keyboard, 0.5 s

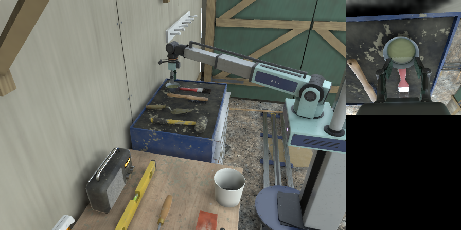R -19 749 1661, 0 100 0, 27 0 96, 54. Camera 898, -2 53 85, 100 3 0

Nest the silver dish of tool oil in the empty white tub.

> a2 f40 s3
